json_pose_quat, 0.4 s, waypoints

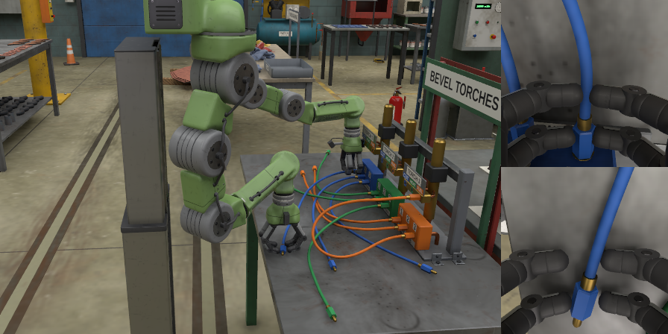R 257 -38 -2, 1 -5 -100, 100 3 0, 22, tips 19 -18 130, 18 19 130, -18 18 131, -18 -18 131. L 604 427 36, 3 -9 -100, 2 100 -9, 3, tips 18 10 129, 18 -9 129, -18 -14 129, -18 13 129. Base. Camera 4 -1288 738, 12 93 -36, 99 -12 1
{"right": {"position": [0.257, -0.038, -0.002], "rotation": [0.018, 0.696, 0.718, -0.015], "gripper": 0.022, "thumb": [0.019, -0.018, 0.130], "index": [0.018, 0.019, 0.130], "middle": [-0.018, 0.018, 0.131], "ring": [-0.018, -0.018, 0.131]}, "left": {"position": [0.604, 0.427, 0.036], "rotation": [0.017, 0.007, 0.999, -0.044], "gripper": 0.003, "thumb": [0.018, 0.010, 0.129], "index": [0.018, -0.009, 0.129], "middle": [-0.018, -0.014, 0.129], "ring": [-0.018, 0.013, 0.129]}, "base": [0.000, 0.000, 0.000]}

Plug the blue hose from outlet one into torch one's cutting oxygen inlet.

{"right": {"position": [0.256, -0.032, -0.005], "rotation": [0.019, 0.695, 0.718, -0.017], "gripper": 0.010, "thumb": [0.019, -0.014, 0.131], "index": [0.018, 0.012, 0.131], "middle": [-0.018, 0.012, 0.131], "ring": [-0.018, -0.014, 0.131]}, "left": {"position": [0.603, 0.427, 0.036], "rotation": [0.016, 0.008, 0.999, -0.044], "gripper": 0.000, "thumb": [0.018, -0.005, 0.119], "index": [0.018, 0.014, 0.113], "middle": [-0.018, 0.009, 0.115], "ring": [-0.018, -0.010, 0.115]}, "base": [0.000, 0.000, -0.001]}
